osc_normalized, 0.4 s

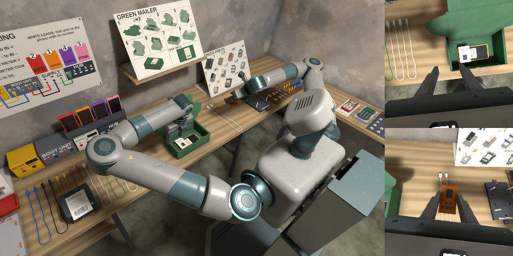R 575 -265 161, 60 -11 -80, -18 -98 0, 46. L 530 171 162, 26 0 -97, 0 -100 0, 59. Base. Camera -68 552 951, 54 -44 -71, -62 -79 2

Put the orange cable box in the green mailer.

[0.000, 0.002, 0.001, 0.000, 0.000, 0.000, 0.44, 0.000, 0.002, 0.000, 0.000, 0.000, 0.000, 0.07, -0.012, 0.389, 0.003]
